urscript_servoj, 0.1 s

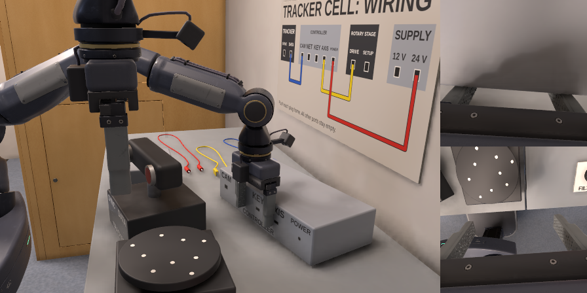R joints 5 2 15 101 -20 82 14, 373 -245 262, 0 0 -100, 0 -100 0, 110. L joints -21 71 -6 43 -14 73 39, 632 7 41, 0 0 -100, 25 -97 0, 91. Torso joints 523. Base. Camera 383 -676 415, 24 92 -30, 97 -25 0
servoj([0.0817, 0.0375, 0.2600, 1.7555, -0.3576, 1.4242, 0.2463]) # right
rq_move(0) # right
servoj([-0.3736, 1.2414, -0.1080, 0.7565, -0.2402, 1.2681, 0.6726]) # left
rq_move(44) # left
set_torso([0.523])
set_base([0.000, 0.000, 0.0000])

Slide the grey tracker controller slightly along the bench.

servoj([0.0816, 0.0344, 0.2602, 1.7578, -0.3570, 1.4241, 0.2462]) # right
servoj([-0.3865, 1.2048, -0.1116, 0.8220, -0.2412, 1.2384, 0.6954]) # left
rq_move(119) # left
set_base([0.000, 0.000, 0.0005])
